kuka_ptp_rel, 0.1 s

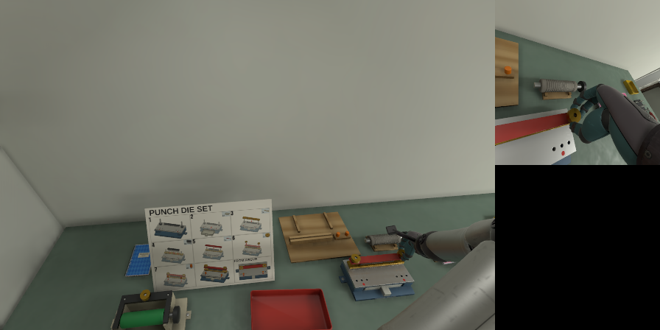R joints 68 50 17 95 -19 0 -3, 431 -444 102, 1 0 -100, 78 -63 1, 15, tips 13 31 123, 26 65 125, 4 58 124, -10 43 56, -22 41 51. Torso joints 766. Base. Camera 26 140 846, 79 -8 -61, -10 -100 0

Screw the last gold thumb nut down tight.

PTP_REL {A1 0.03, A2 -0.06, A3 0.04, A4 -0.01, A5 0.00, A6 0.08, A7 0.00}
GRIP(1.3)
SET_thumb({thumb_x -7.7, thumb_y -17.1, thumb_z 8.0})
SET_index({index_x 2.6, index_y 12.3, index_z 5.0})
SET_middle({middle_x -0.7, middle_y 6.2, middle_z 3.6})
